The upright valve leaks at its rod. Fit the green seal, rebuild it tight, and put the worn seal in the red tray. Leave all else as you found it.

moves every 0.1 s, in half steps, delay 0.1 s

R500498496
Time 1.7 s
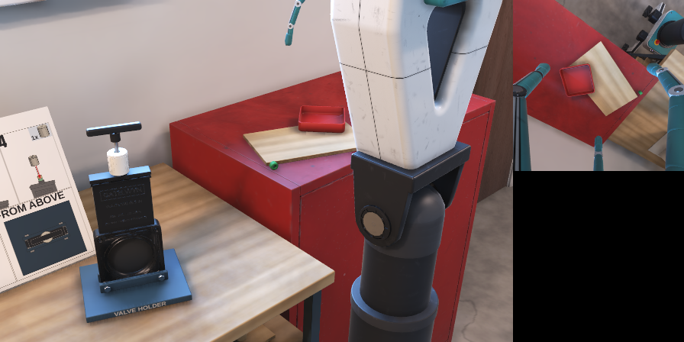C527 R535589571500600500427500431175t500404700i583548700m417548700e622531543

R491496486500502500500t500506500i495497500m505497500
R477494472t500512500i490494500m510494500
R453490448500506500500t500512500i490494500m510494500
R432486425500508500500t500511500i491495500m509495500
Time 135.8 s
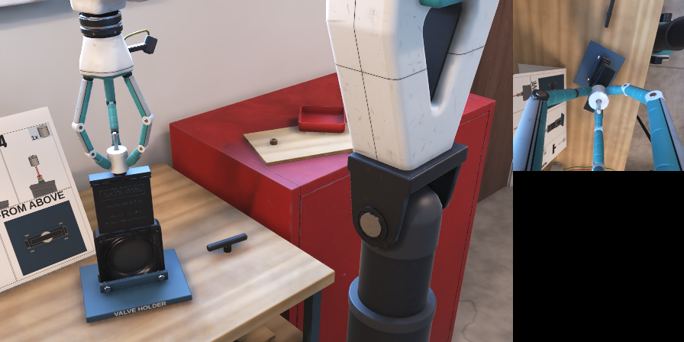C527 R439607470500600500506500400027t500481699i517510699m482511699e510535528

R501498498500640500500
R501500498500642500500t500509497i489495496m509491496
R501500498500642500500
R499498497500640500500e499512497
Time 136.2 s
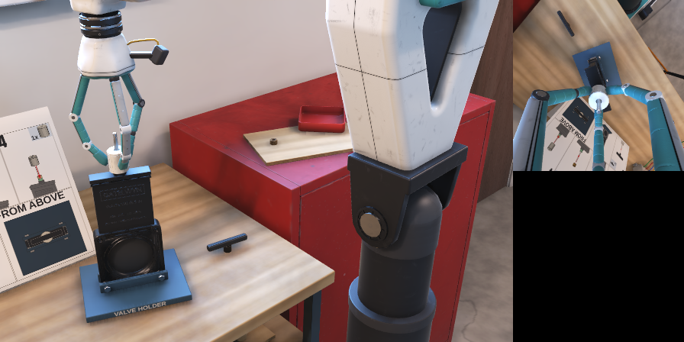C527 R439607470500600500441500419027t500481699i517510699m482510699e510537528

R499498497501640498500
R499498497501640498500
R499498497500640500500
R499498497502640501500e503516499
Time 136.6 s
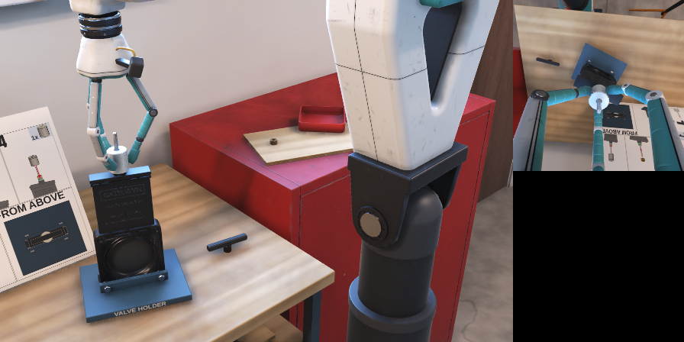C527 R439607470500600500401500484027t500481699i518510699m483510699e510539528

R501498498502640501500i488495496m509493497
R501498498500640500500
R499498497500640500500t500510497i486494495m511493496e501512498
R500498500500642500500t500511497i485493495m513492496
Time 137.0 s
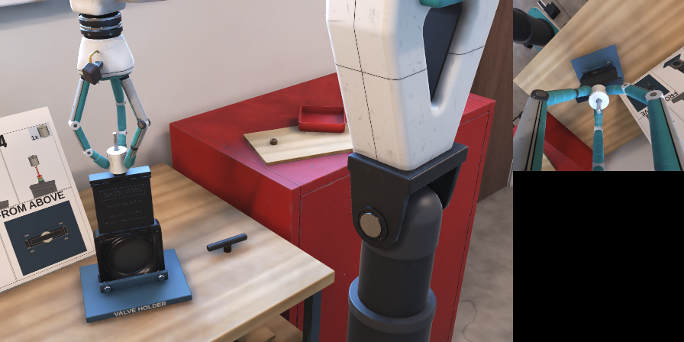C527 R439607470500600500425500566026t500481699i518510699m483510699e510543527

R501498498500642500500t500509498i488495497m509494497
R501498498500634500500t500510497i486495496m510493496
R501498498500596500500t500512497i484494495m512492496
R501498498500554500500t500509497i487496496m509493497
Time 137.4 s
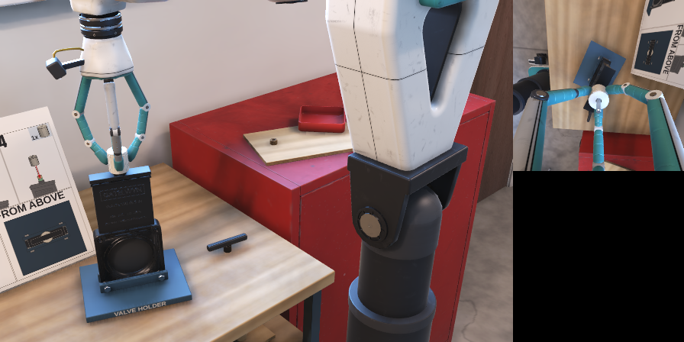C527 R439607470500600500488500599026t500481699i518510699m483510699e510546527

Rt500510497i486495496m510493497
R501498498t500512497i485494495m512492496
Rt500513496i483493494m514491495
hold
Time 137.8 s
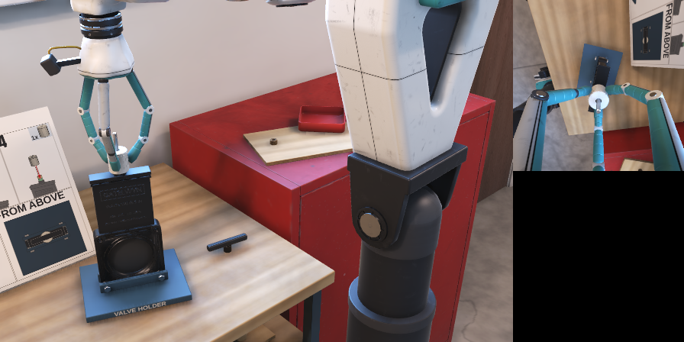C527 R439607470500600500497500600028t500480700i518510699m482510700e511546527

Rt500506499i491497498m507495498
Rt500499500i500500501m500500501
Ri501501500m499501500
Rt500499500i501501500m499501500
Rt500499499i502501499m498501499
Rt500498500i502501500m497501500
Rt500497500i502501500m497502500
hold
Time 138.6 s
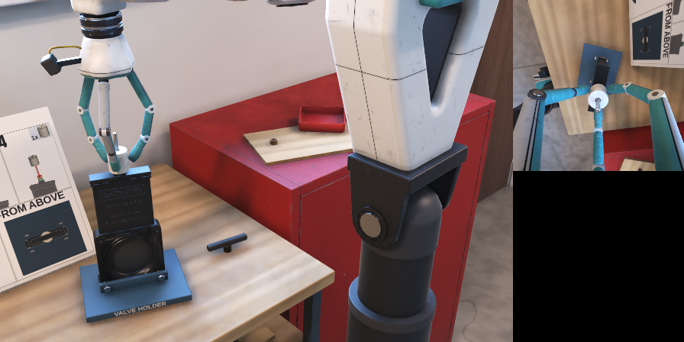C527 R439607470500600500497500600035t500476700i521511699m479511699e511546527

Rt500498500i501501500
Ri501501500
R499498497501478498500i501501500
R499498497500436500500
R499498497500396500500
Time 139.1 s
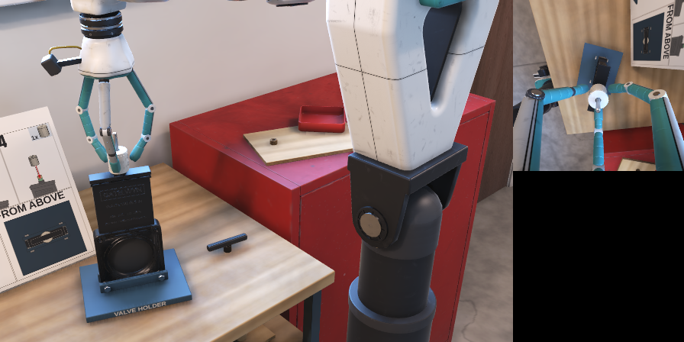C527 R439607470500600500486500599038t500474700i522513699m478512699e510546527

R500498496500372500500
R500498496502364501500e501474507
R500498496502360501500
R499498497500360500500
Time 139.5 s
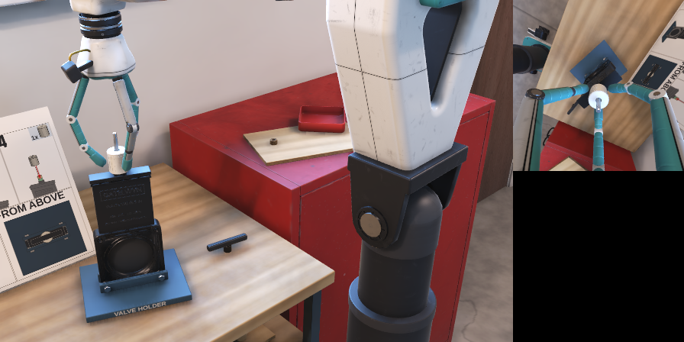C527 R439607470500600500424500564038t500474700i522513699m478512699e510542527

R499498497500360500500
R499498497500360500500
R501500498500360500500
R502500496500360500500
